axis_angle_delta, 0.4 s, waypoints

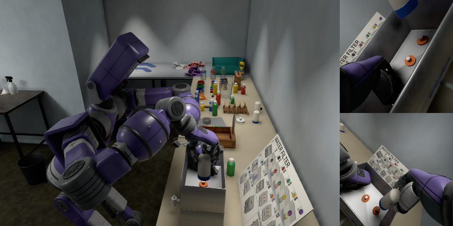R 496 -200 343, 0 0 -100, 97 25 1, 35, tips 15 23 124, 23 72 125, 6 72 125, -10 43 56. L 496 -52 163, -8 16 -98, -90 40 14, 17, tips 16 -24 107, 17 -67 107, 6 -44 64, -10 -43 57. Base. Camera 507 -847 818, -16 89 -43, 99 16 -4

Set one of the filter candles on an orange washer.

right position: 0.0 0.0 0.0; gripper: 2.0; thumb: 0.2 2.4 -0.7; index: -0.2 -1.3 -0.3; middle: 0.0 -1.2 -0.3; ring: 0.0 0.0 0.0
left position: 0.0 0.0 0.0; gripper: 1.8; thumb: 0.0 0.1 0.0; index: 0.0 -0.2 0.0; middle: 0.0 0.0 0.0; ring: 0.0 0.0 0.0
base: 0.0 0.0 0.0
